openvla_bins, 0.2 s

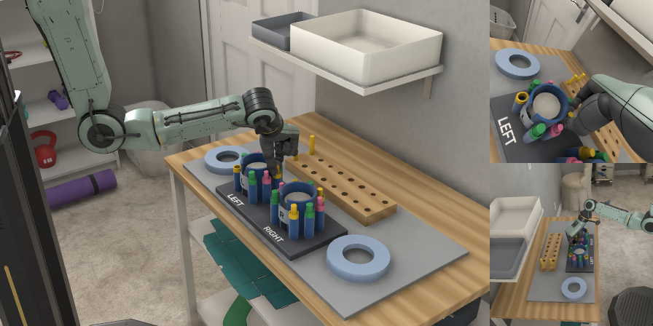R 83 8 1429, 6 85 52, 46 -48 74, 2, tips 19 41 148, 22 71 150, 8 54 76, -14 51 68. Base. Camera 857, -4 -86 -51

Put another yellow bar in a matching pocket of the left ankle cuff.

128 121 124 128 128 128 7 128 127 128 128 129 128 128 128 128 128 128 128 128 128 128
